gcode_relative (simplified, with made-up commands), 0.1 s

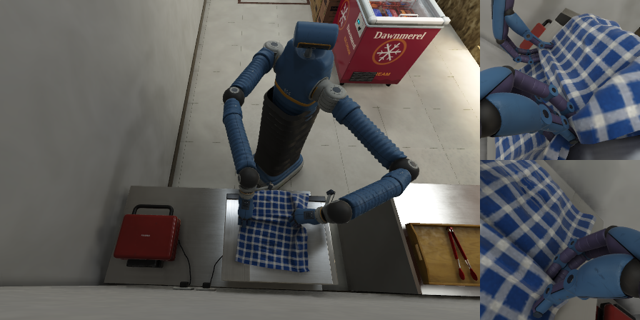R 800 443 1206, -2 -2 -100, 75 67 -2, 29, tips 14 19 144, 23 63 142, 6 62 142, -10 58 138. L 640 612 1229, 0 0 -100, -72 70 0, 0, tips 11 -37 144, 25 -46 143, 3 -50 146, -11 -43 138. Camera 1007 640 2267, -30 -37 -88, -77 64 0

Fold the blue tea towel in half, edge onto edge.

T1 G91 G1 X0.0 Y0.0 Z0.0 A0.0 B0.0 C0.0 S20.8
T1 M100 (thumb) 0.0 0.9 0.0
T1 M100 (index) 0.0 -1.2 0.0
T1 M100 (middle) 0.0 -1.2 0.0
T1 M100 (ring) 0.0 -1.5 0.0
T2 G91 G1 X0.0 Y0.0 Z0.0 A0.0 B0.0 C0.0 S0.5
